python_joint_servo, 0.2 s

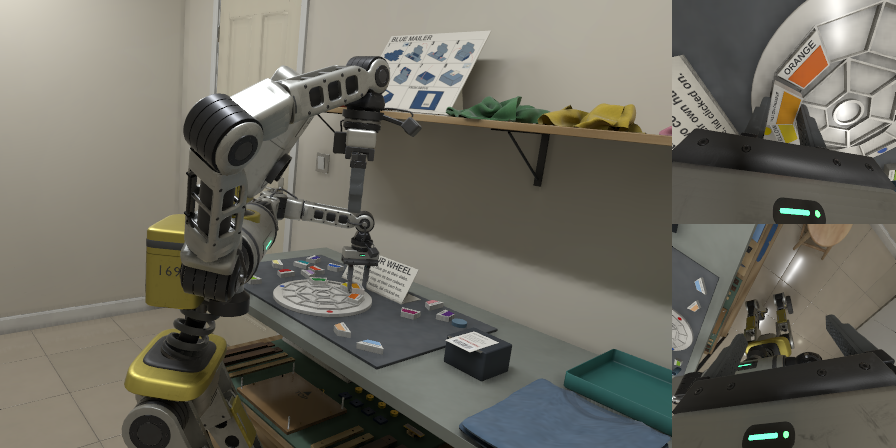R joints -8 144 54 95 -28 108 -132, 283 -190 450, 0 0 -100, 0 -100 0, 110. L joints 110 95 -116 94 -92 85 -80, 330 545 59, -1 0 -100, -98 -19 1, 37. Torso joints 383. Base. Camera 268 -1121 598, -1 98 -20, 100 3 9
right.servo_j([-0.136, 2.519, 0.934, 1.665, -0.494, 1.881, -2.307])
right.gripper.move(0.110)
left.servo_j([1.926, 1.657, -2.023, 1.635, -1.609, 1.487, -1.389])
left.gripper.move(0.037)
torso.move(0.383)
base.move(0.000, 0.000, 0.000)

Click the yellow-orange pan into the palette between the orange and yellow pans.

left.servo_j([1.906, 1.653, -2.037, 1.631, -1.607, 1.450, -1.388])
left.gripper.move(0.027)
